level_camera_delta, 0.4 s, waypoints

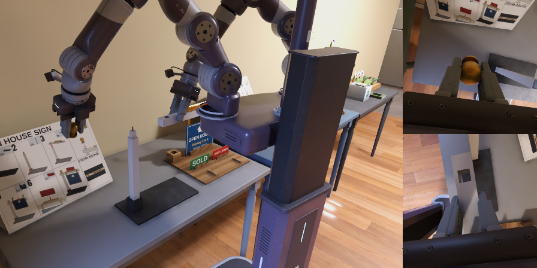R -65 402 1053, -29 91 -31, -73 0 69, 28. L -340 371 819, -26 91 31, 65 -7 76, 31. Base. Camera 746, 2 40 91, 100 -6 0

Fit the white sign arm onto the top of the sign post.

R445465444500500500472 L500500500500500500470 B500500500
